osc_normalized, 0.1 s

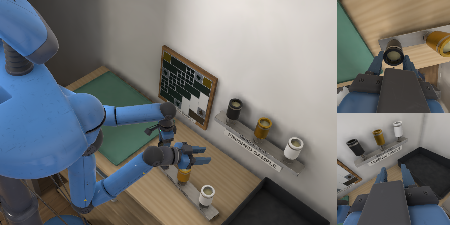R 467 -426 360, 83 -45 -32, -48 -88 0, 42. L 523 -177 152, 0 0 -100, -51 -86 -1, 57. Base. Camera -364 -881 1573, 54 42 -73, 68 -73 8

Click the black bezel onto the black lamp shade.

[0.000, 0.000, 0.000, 0.000, 0.000, 0.000, 0.11, 0.000, 0.000, 0.000, 0.000, 0.000, 0.000, 0.06, 0.000, 0.000, 0.000]
